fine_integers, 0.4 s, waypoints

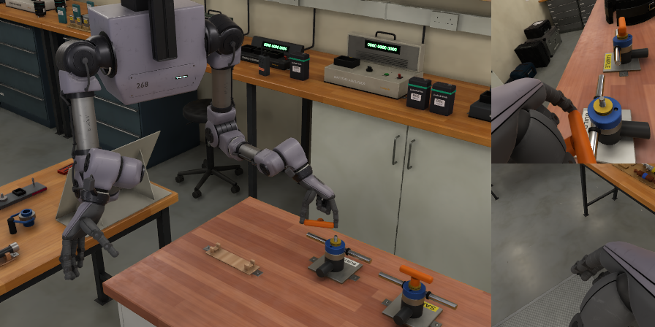R 490 -386 1209, 69 5 -73, -42 -78 -45, 96, tips 15 -12 123, 26 105 124, 5 106 125, -16 106 122, -40 102 103. L 414 318 1044, 22 -23 -95, -65 -76 3, 58, tips 15 2 125, 25 -96 126, 5 -44 63, -12 -42 56, -28 -40 51. Base. Camera 1665 -688 2024, -77 46 -44, 52 85 -2
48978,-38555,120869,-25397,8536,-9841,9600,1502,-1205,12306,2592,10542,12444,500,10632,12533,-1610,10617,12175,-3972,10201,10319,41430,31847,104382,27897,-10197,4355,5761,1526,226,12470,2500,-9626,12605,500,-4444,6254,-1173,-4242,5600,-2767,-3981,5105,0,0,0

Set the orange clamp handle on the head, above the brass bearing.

48942,-38514,120830,-25396,8541,-9851,9600,1499,-1201,12307,2592,10539,12445,500,10631,12533,-1610,10615,12175,-3972,10200,10320,44211,31688,106551,22900,-12057,8615,4250,1719,-1887,12564,2306,-7589,12714,500,-4446,6245,-1156,-4199,5630,-2746,-3988,5098,6,-10,0
